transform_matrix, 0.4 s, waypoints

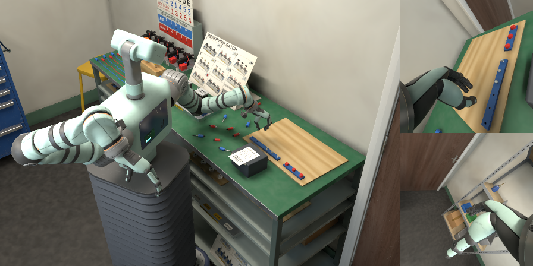R 355 -433 504, 0 0 -100, 100 0 0, 81, tips 13 -10 103, 18 89 104, 3 90 105. L 356 443 101, -1 0 -100, -85 -53 1, 17, tips 12 -24 104, 20 -54 105, 6 -54 105. Base. Camera 901 -1059 1284, -40 69 -60, 88 48 -4
right matrix: -0.002 1.000 0.001 0.355 1.000 0.002 0.002 -0.433 0.002 0.001 -1.000 0.504; gripper: 0.081; thumb: 0.013 -0.010 0.103; index: 0.018 0.089 0.104; middle: 0.003 0.090 0.105
left matrix: 0.525 -0.851 -0.011 0.356 -0.851 -0.525 0.004 0.443 -0.009 0.007 -1.000 0.101; gripper: 0.017; thumb: 0.012 -0.024 0.104; index: 0.020 -0.054 0.105; middle: 0.006 -0.054 0.105
base: 0.000 0.000 0.000

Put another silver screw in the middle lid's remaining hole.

right matrix: -0.002 1.000 0.002 0.356 1.000 0.002 0.003 -0.433 0.003 0.002 -1.000 0.504
left matrix: 0.463 -0.886 -0.002 0.400 -0.886 -0.463 -0.001 0.405 0.000 0.003 -1.000 0.064; thumb: 0.013 -0.024 0.104
